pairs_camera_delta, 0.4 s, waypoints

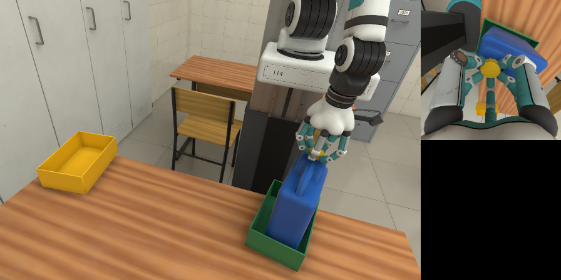R 268 28 672, -9 76 65, -89 23 -39, 30, tips 0 -30 146, 28 -3 146, 10 17 145, -11 14 146, -22 -7 143. Camera 649, 9 -82 -56

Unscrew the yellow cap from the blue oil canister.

position x=+1 y=-2 z=+2 rotation rx=+4.8 ry=-37.8 rz=-32.5 grip=-14 thumb thumb_x=+0 thumb_y=+33 thumb_z=-20 index index_x=-44 index_y=+7 index_z=-33 middle middle_x=-22 middle_y=-34 middle_z=-33 ring ring_x=+25 ring_y=-33 ring_z=-37 little little_x=+33 little_y=+11 little_z=-25
